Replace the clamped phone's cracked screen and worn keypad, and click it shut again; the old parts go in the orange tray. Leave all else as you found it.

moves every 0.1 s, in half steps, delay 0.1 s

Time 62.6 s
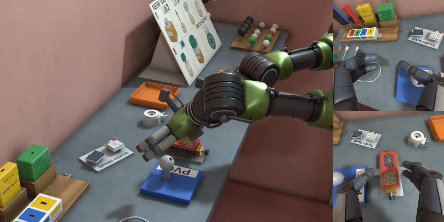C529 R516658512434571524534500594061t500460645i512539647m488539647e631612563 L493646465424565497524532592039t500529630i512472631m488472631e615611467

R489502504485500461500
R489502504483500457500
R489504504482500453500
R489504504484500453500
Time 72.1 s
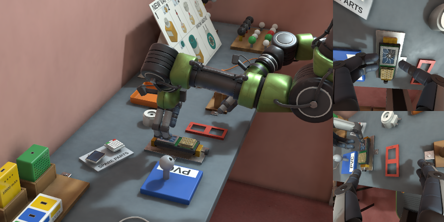C529 R545659541435574483522540589121t500430646i512568647m488569647e670607569 L506666516500600500534500594039t500529630i512472631m488472631e581610471

Rt500511499i500489499m500490499
Rt500511500i500489500m500489500 L502510499
Rt500512500i500488500m500488500
Rt500513497i500487497m500487498 Lt500496500i500504500m500504500
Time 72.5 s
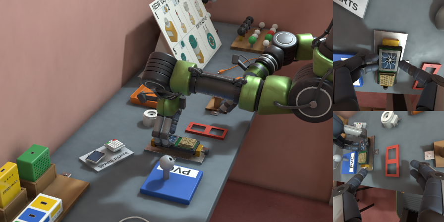C529 R545659541435574483522540589093t500445645i512554646m488555646e670607569 L506670516500600500534500594039t500529630i512472631m488472631e581610471

Rt500512493i500488493m500488494 Lt500488500i500512500m500512500
Rt500513486i500487486m500487487 Lt500488500i500512500m500512500
Rt500512487i500488487m500488486 Lt500499499i500500499m500500499
Rt500511491i500489491m500489490 Lt500499497i500501497m500501497
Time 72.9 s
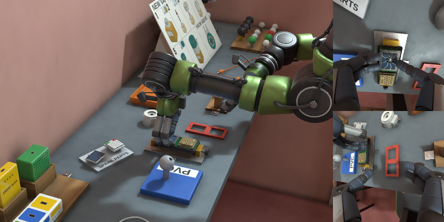C529 R545659541435574483522540589060t500461639i512537639m488538640e670607569 L506670516500600500534500594029t500523631i512477632m488477632e581610471

Rt500501500i500501500m500501500 Lt500498496
Rt500503497i500499498m500499499 Lt500494498i500506499m500506499
Rt500503499i500498499m500498499 L502496499i500506499m500506499
Rt500507496i500494497m500494496 L502492499t500493499i500507499m500507499
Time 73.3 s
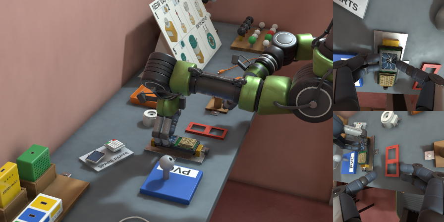C529 R545659541435574483522540589046t500468631i512531632m488532633e670607569 L506670516500600500534500594030t500523628i512476630m488476630e581610471

Rt500508497i500493498m500493497 L502486499t500492497i500507498m500507498
Rt500501500i500498500m500498500 L502478499
L503472501
Rt500497502m500501501 L502472499
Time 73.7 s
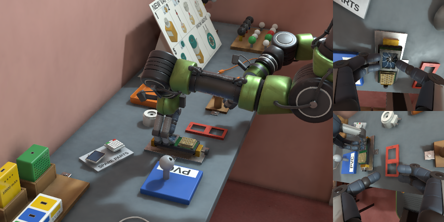C529 R545659541435574483522540589032t500476628i512524629m488525629e670607569 L506669516500600500534500594029t500523630i512477631m488477631e581610471

L502478499
hold
hold
hold
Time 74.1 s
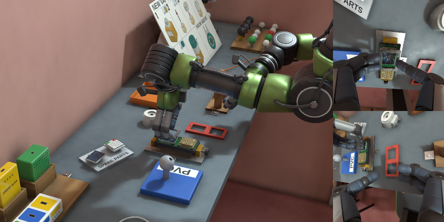C529 R545659541435574483522540589036t500473629i512526630m488526630e670607569 L506665516500600500534500594029t500523630i512477631m488477631e581610471

Lt500491496i500508497m500508497
hold
L494496490
L478492470
L457490444
L436492418
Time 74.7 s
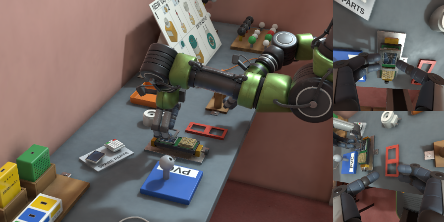C529 R545659541435574483522540589036t500473629i512526630m488526630e670607569 L505665514500600500534500594029t500523630i512477631m488477631e581610471

L421500402
L413510392
L420524398
L432536413
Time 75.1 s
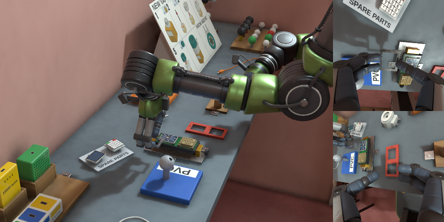C529 R545659541435574483522540589036t500473629i512526630m488526630e670607569 L493665501500600500534500594029t500523630i512477631m488477631e572608469

L452540437
L471536460
L486532480
L495528491
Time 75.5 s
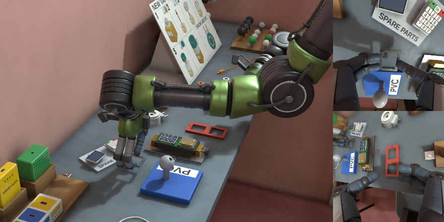C529 R545659541435574483522540589036t500473629i512526630m488526630e670607569 L484671489500600500534499594029t500523630i512477631m488477631e564605466

L499528498
L502528499
L502524499t500495498i500504499m500504499
L502518499t500499500i500501500m500501500
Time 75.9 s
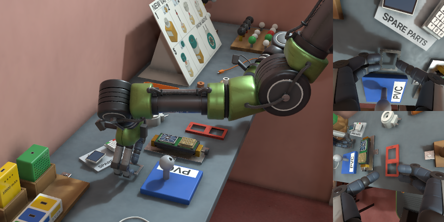C529 R545659541435574483522540589036t500473629i512526630m488526630e670607569 L483675488500600500534500594029t500523630i512477631m488477631e562604466

Lt500502500i500498500m500498500
Lt500503500i500497500m500497500
Lt500505500i500495500m500495500
L503500501t500507501i500495500m500495500
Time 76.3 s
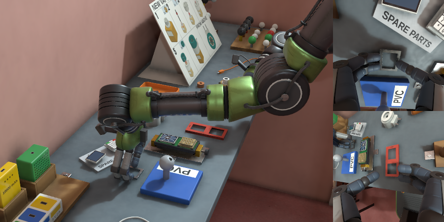C529 R545659541435574483522540589036t500473629i512526630m488526630e670607569 L483678488500600500534500594031t500524629i512476631m488476631e561604466

Lt500507500
Lt500504500i500498499m500498499
R499498498499500498500 L503496501t500501499
R487500484502500489500 L501480502500502500500t500499500
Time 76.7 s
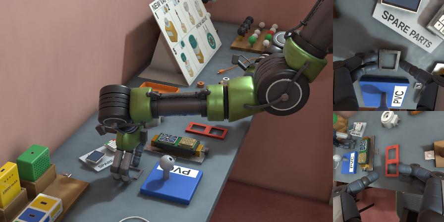C529 R545659541435574483522540589036t500473629i512526630m488526630e670607569 L483678488500600500534500594043t500531630i512471631m488471631e561604466

R469502465506498476500 L498464507500506500500
R454502447510498466500 L490446523500516500500t500499500
R441504437512498459500 L479436540500528500500t500497500i500503500m500503500
R438504434512500454500 L466440562500538500500t500498499i500502500m500502500
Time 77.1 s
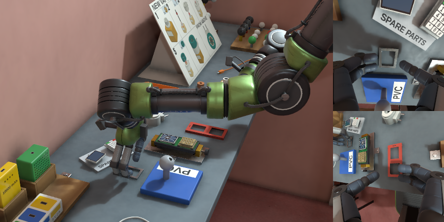C529 R542659536443580484525535590036t500473629i512526630m488526630e663609571 L483674489500600500537500593043t500530630i512471631m488471631e561604467

R435504433513500452500 L459452578500542500500t500497500i500503500m500503500
R437502432513500452500 L455472588500542500500t500497499
R437504432513498452500 L456488590500540500500t500500501i500501500m500501500
R439504431513498452500 L462500579500536500500t500500501
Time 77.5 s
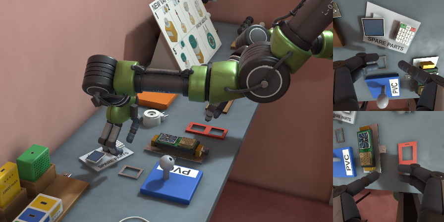C529 R532661526464593491532522592036t500473629i512526630m488526630e641613569 L476666500500600500555500583037t500527629i512473630m488473630e552598472

R440506433512498453500 L471504563500528500500
R444506438511498457500 L485504538500518500500
R454506447510498464500 Lt500500499
R471502464506498476500
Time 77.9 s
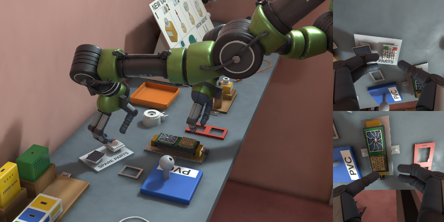C529 R522662516489599497535506594036t500473629i512526630m488526630e617610561 L471666511500600500569500573037t500527630i512474630m488474630e541589478

R486500482
R498498494500500496500
R502498499
hold
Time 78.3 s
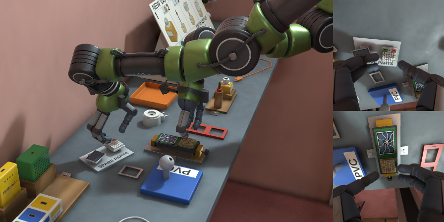C529 R519663511500600500534500594036t500473629i512526630m488526630e607606557 L470667511500600500570500572037t500527629i512474630m488474630e540589479

hold
R501516502 L500514500
R501532502 L500530500
R503538501 L502538499
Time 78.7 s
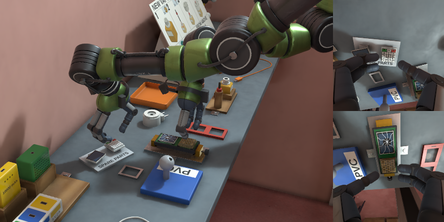C529 R518663511500600500534500594036t500473629i512526630m488526630e606606556 L470667511500600500570500572037t500527629i512474630m488474630e540588479

R503534501 L503532501
L503520501
R503510501
hold
